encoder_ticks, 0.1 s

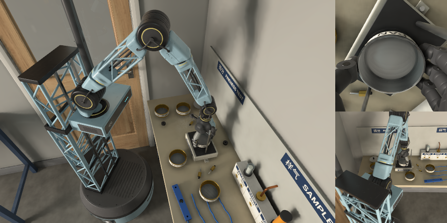R joints -7 42 5 112 -8 27 -43, 655 119 85, 0 0 -100, 48 88 0, 98, tips 0 -61 176, 30 53 178, 0 60 178, -30 50 178. Torso joints 569. Base. Camera 689 -664 1093, -21 67 -71, 96 28 -2
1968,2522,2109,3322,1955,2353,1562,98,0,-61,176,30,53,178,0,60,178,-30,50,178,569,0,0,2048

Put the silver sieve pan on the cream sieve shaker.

1966,2525,2107,3321,1954,2354,1563,83,0,-44,175,30,47,179,0,48,178,-30,45,178,569,0,0,2048
